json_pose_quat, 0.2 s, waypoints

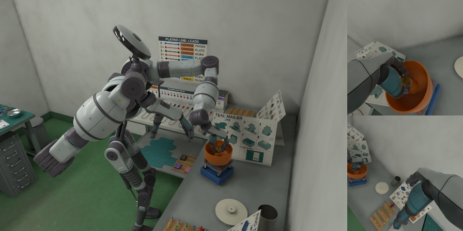R 347 -579 574, 1 0 -100, 100 0 1, 119, tips 21 -14 152, 30 130 154, 6 130 155. L 569 -177 206, 0 0 -100, -96 -28 0, 24, tips 21 -37 153, 34 -81 154, 9 -80 154. Base. Camera 460 -1361 1127, -11 86 -51, 99 11 -3
{"right": {"position": [0.347, -0.579, 0.574], "rotation": [0.001, 0.707, 0.708, 0.004], "gripper": 0.119, "thumb": [0.021, -0.014, 0.152], "index": [0.030, 0.130, 0.154], "middle": [0.006, 0.130, 0.155]}, "left": {"position": [0.569, -0.177, 0.206], "rotation": [0.003, -0.798, 0.602, 0.000], "gripper": 0.024, "thumb": [0.021, -0.037, 0.153], "index": [0.034, -0.081, 0.154], "middle": [0.009, -0.080, 0.154]}, "base": [0.000, 0.000, 0.000]}

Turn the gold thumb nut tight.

{"right": {"position": [0.348, -0.579, 0.574], "rotation": [0.000, 0.707, 0.707, 0.000]}, "left": {"position": [0.570, -0.177, 0.207], "rotation": [-0.003, -0.621, 0.784, -0.003], "gripper": 0.009, "thumb": [0.024, -0.064, 0.143], "index": [0.032, -0.067, 0.150], "middle": [0.008, -0.068, 0.149]}, "base": [0.001, 0.000, 0.000]}
